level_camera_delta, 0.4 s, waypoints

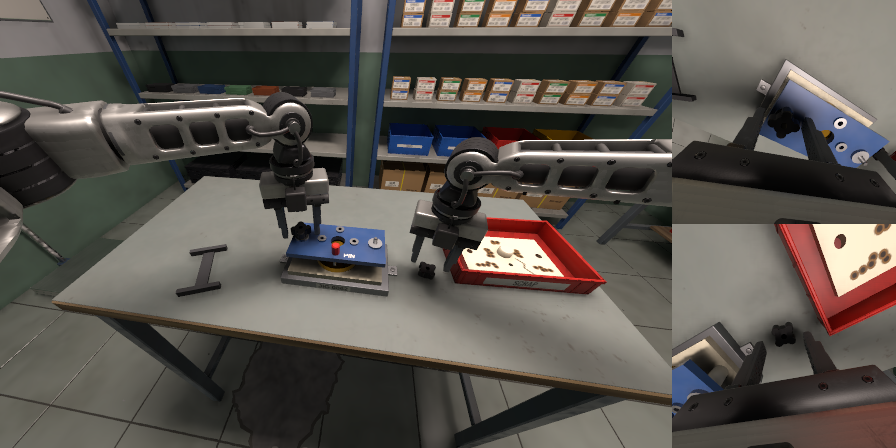R 193 350 301, 0 100 0, 92 0 -39, 52. L -71 300 339, 0 100 0, 99 0 16, 53. Base. Head 1 40. Camera 399, 0 64 76, 100 0 0

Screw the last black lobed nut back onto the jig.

R500500500 L500500500501415500460 B500500500
